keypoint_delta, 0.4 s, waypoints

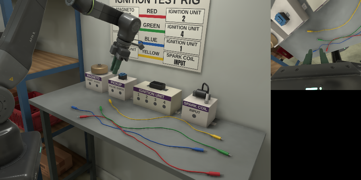R -96 296 1009, -33 94 6, 36 19 -91, 24. Camera 496, 1 37 93, 100 -2 0

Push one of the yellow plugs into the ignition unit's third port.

R464543526531515483567510508
